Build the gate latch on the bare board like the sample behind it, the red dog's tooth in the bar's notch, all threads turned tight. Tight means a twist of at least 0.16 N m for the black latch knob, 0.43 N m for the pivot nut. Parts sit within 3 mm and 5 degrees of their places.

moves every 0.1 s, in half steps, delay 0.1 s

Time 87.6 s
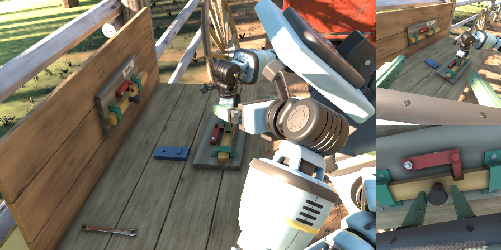C533 R518687533499600501507499600041e584643572 L518595415463528588593512535110e508640328

R500500500500392500500e500494500
R500500500500392500500
R500500500500392500500
R500500500501392498500
R500500500501392498500
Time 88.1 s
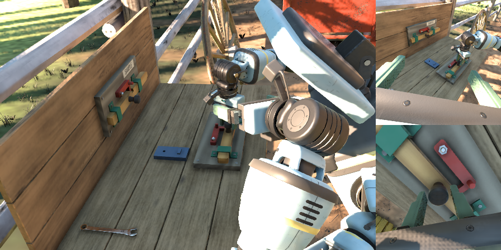C533 R518687533499600500419499558041e585643572 L518595415463528588593512535110e508640328

R500500500500392500500e498496499
R500500500500392500500
R500500500500392500500
R500500500500392500500
R500500500500392500500
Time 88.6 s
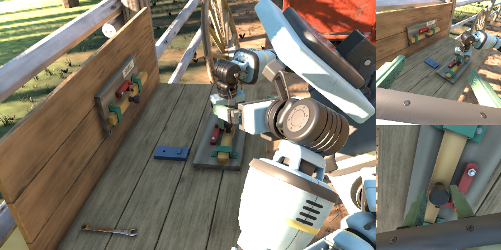C533 R518687533499600501408499461041e585643572 L518595415463528588593512535110e508640328

R500500500501392498500e502494501
R500500500501392498500
R500500500500394500500
R500502500500404500500
R500500500500420500485
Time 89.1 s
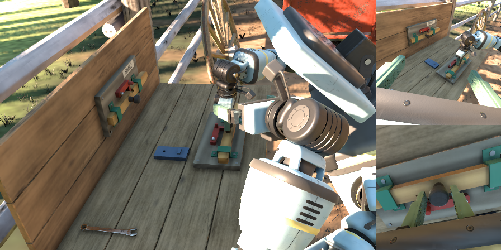C533 R518687533499600501484500401041e585643572 L518595415463528588593512535110e508640328

R500500500500452500500
R500500500500488500500
R500500500500530500500
R500500500500566500500e502494501
R500500500500590500500
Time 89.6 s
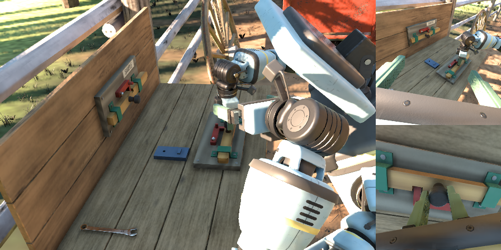C533 R518687533499600500506500400030e585643572 L518595415463528588593512535110e508640328

R500500500500602500500
R500500500500606500500
R500500500500608500500
R502500501500608500500e502496501
R502500501500608500500
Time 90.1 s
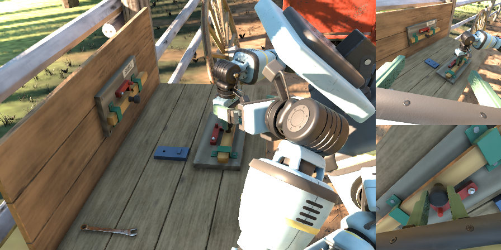C533 R518687533499600501428500431030e584643572 L518595415463528588593512535110e508640328

R500500500500608500500
R500500500500608500500
R500500500499608502500
R502500501499608502500e506496502
R502500501500608500500
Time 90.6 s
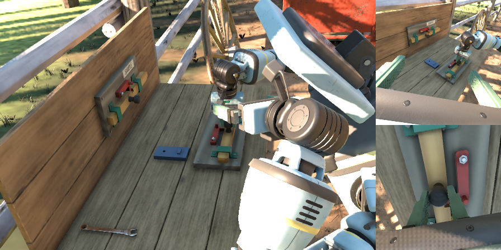C533 R518687533499600501403499524030e584643572 L518595415463528588593512535110e508640328

R502500501500608500500
R501500498500608500500
R501500498500608500500
R501500498498608499500e502496501
R503502500498608499500
